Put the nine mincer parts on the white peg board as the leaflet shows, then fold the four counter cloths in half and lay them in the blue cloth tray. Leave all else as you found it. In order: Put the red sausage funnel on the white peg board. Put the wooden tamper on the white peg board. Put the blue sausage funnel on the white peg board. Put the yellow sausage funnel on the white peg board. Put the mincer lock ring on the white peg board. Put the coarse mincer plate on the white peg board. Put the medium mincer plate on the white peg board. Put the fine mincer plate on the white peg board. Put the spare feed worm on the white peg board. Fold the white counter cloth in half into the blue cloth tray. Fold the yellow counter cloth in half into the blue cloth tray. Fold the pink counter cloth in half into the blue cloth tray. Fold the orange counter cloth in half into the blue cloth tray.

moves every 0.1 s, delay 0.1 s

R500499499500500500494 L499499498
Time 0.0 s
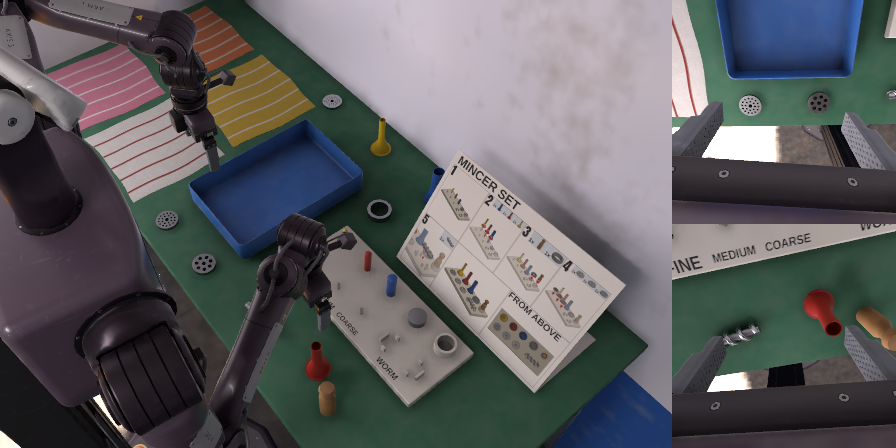C553 R482775409500600500553500415110e448751332 L426752489500600500553500415110e357659491

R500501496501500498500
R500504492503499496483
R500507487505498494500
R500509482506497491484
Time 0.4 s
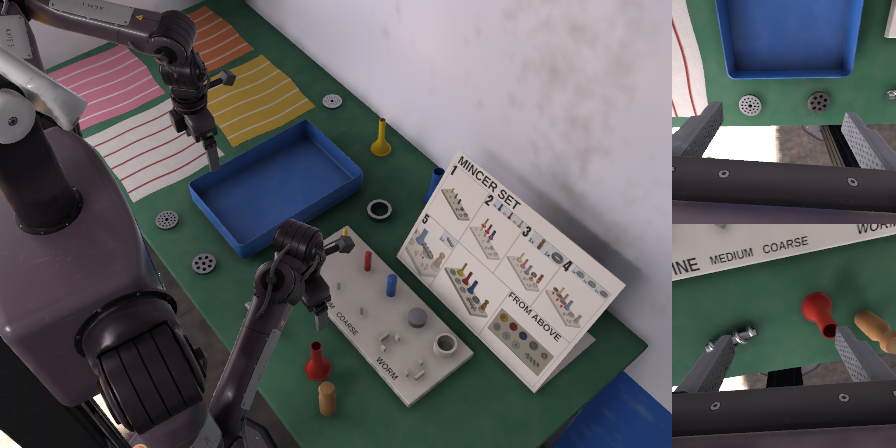C553 R483776408504600503554500416093e447751329 L426752489500600500553500415110e357659491

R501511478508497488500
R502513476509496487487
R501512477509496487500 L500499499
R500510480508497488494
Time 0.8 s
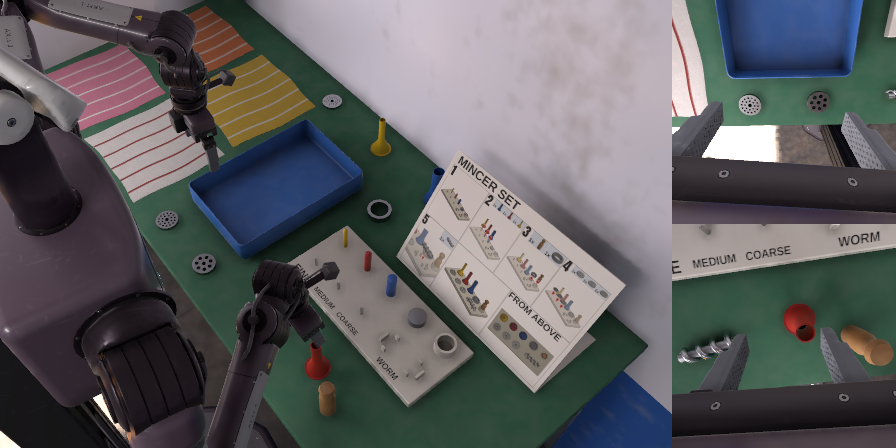C553 R483781398521596515558500419066e449749307 L426752489500600500553500415110e357659491

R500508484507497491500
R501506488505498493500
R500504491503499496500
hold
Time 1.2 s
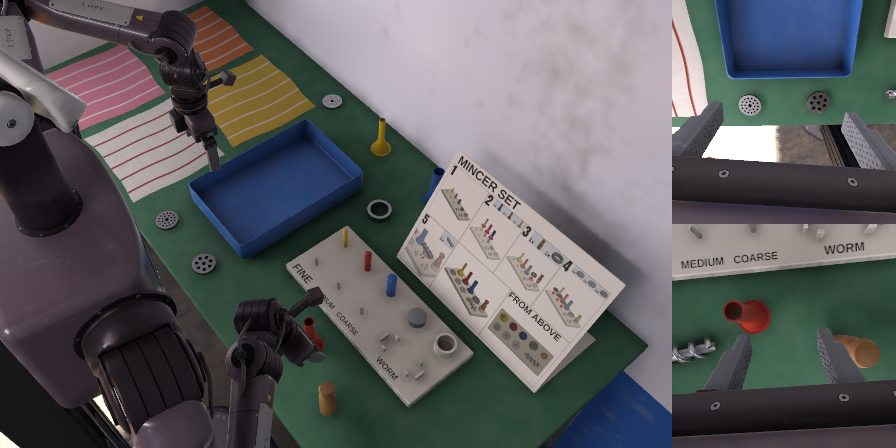C553 R484785392533591525561499421060e464737289 L426752489500600500553500415110e357659491

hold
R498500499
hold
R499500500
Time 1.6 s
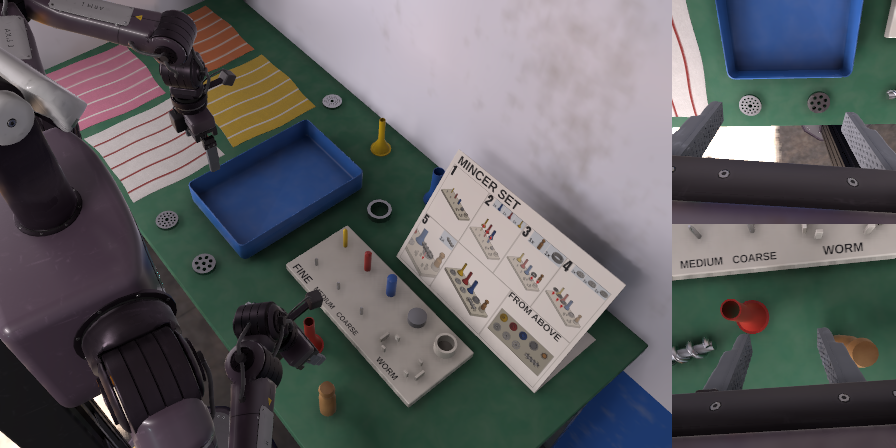C553 R484785392533591526561500421060e466736287 L426752489500600500553500415110e357659491

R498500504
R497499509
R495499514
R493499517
